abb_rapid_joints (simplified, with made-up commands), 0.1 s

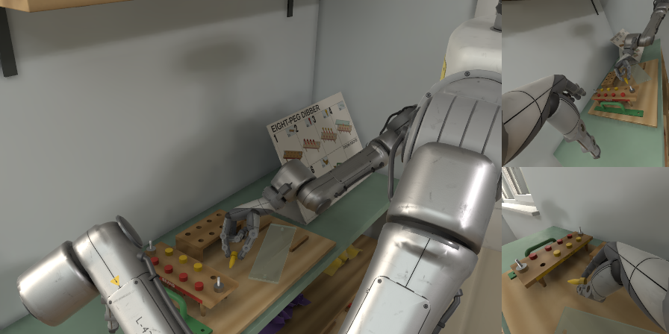R joints 25 45 -67 105 18 -26 81, 534 -69 56, -12 59 -80, 98 21 1, 4, tips 16 36 134, 17 67 135, 7 47 77, -11 44 68. L joints 4 45 3 118 85 -69 -31, 533 311 219, 12 -34 -93, -55 76 -34, 104, tips 9 10 133, 25 -112 135, 7 -113 135, -11 -113 131. Torso joints 901. Camera 44 778 759, 42 -79 -44, -88 -48 2
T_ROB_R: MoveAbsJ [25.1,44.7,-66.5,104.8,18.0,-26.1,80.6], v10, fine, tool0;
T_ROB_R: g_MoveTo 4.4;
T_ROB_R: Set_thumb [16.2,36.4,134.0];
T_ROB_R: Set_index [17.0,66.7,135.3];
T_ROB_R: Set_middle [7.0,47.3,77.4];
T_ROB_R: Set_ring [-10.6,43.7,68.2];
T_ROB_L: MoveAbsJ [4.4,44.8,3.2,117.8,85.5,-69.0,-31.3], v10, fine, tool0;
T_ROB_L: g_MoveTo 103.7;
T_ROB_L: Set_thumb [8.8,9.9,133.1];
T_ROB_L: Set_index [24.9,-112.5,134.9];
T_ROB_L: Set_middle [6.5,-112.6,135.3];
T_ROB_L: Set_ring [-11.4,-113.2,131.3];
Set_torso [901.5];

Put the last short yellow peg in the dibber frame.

T_ROB_R: MoveAbsJ [28.0,44.0,-68.1,109.2,14.6,-36.6,81.1], v200, fine, tool0;
T_ROB_R: g_MoveTo 0.0;
T_ROB_R: Set_thumb [17.1,47.0,131.1];
T_ROB_R: Set_index [18.6,56.8,132.7];
T_ROB_R: Set_middle [6.9,47.3,74.5];
T_ROB_R: Set_ring [-10.6,43.7,65.3];
